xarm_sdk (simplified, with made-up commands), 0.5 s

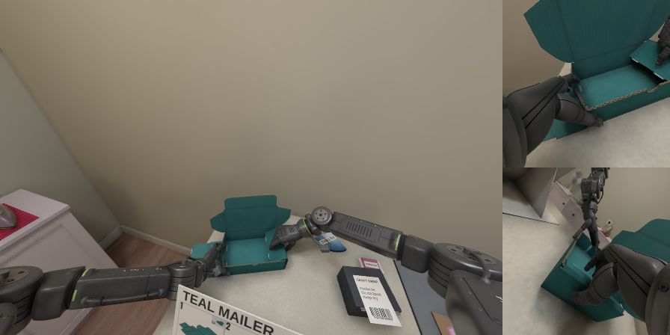R 477 -142 857, 1 30 -95, 3 95 30, 29, tips 12 9 104, 12 66 105, 5 36 62, -8 34 55, -18 33 49. L 445 51 834, -3 -50 -87, -100 -5 6, 81, tips 18 -17 108, 22 -112 88, 2 -116 88, -11 -111 88, -26 -105 70. Base. Camera 142 -9 1450, 83 -8 -56, -10 -100 0
right.set_servo_cartesian([477.3, -142.2, 856.9, 162.3, 0.1, 178.3])
right.set_gripper_position(306)
right.move_thumb(12.3, 9.4, 104.1)
right.move_index(12.3, 65.7, 105.3)
right.move_middle(5.4, 36.3, 61.6)
right.move_ring(-8.3, 33.6, 54.5)
right.move_little(-18.1, 33.1, 49.2)
left.set_servo_cartesian([444.9, 51.2, 833.5, 176.1, -29.9, -85.1])
left.set_gripper_position(850)
left.move_thumb(18.2, -16.5, 107.8)
left.move_index(21.8, -111.9, 88.4)
left.move_middle(2.5, -116.2, 88.3)
left.move_ring(-10.8, -110.8, 88.1)
left.move_little(-25.8, -104.9, 69.7)
base.move(0.0, 0.0, 0.0)

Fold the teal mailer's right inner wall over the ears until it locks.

right.set_servo_cartesian([478.5, -150.9, 857.9, 152.1, 0.2, 177.8])
right.set_gripper_position(0)
right.move_thumb(14.2, 38.9, 98.2)
right.move_index(15.6, 37.6, 97.3)
right.move_middle(5.4, 36.4, 59.1)
right.move_ring(-8.2, 33.6, 52.3)
right.move_little(-18.1, 33.1, 47.7)
left.set_servo_cartesian([445.0, 50.8, 833.0, 175.8, -29.9, -84.9])
left.move_thumb(19.6, -18.4, 107.8)
left.move_index(19.7, -112.5, 87.8)
left.move_middle(3.3, -113.8, 89.7)
left.move_ring(-10.8, -111.0, 88.0)
left.move_little(-26.0, -105.4, 69.4)
